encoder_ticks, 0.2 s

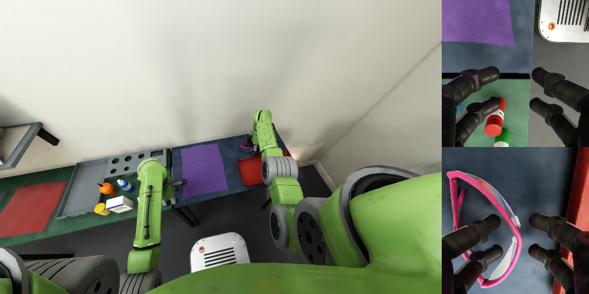R joints 13 13 56 19 147 105 -50, 578 -315 33, 0 0 -100, -100 -7 0, 27, tips 18 -22 146, 18 22 146, -18 22 147, -18 -22 147. L joints -7 -49 74 84 52 -138 60, 357 164 91, 0 0 -100, -100 -1 0, 31, tips 18 23 147, 18 -24 147, -18 -24 147, -18 24 147. Torso joints 795. Base. Head -11 54. Camera 104 -15 781, 57 -11 -81, -20 -98 0
2200,2191,2679,2264,3722,3243,1474,27,18,-22,146,18,22,146,-18,22,147,-18,-22,147,1968,1490,2885,2999,2644,476,2730,31,18,23,147,18,-24,147,-18,-24,147,-18,24,147,795,0,0,2048,1919,2668

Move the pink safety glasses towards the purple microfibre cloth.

2200,2191,2680,2264,3722,3243,1474,18,18,-17,146,18,17,147,-18,17,147,-18,-17,147,1968,1490,2885,2999,2644,476,2730,31,18,23,147,18,-24,147,-18,-24,147,-18,24,147,795,0,0,2048,1919,2668
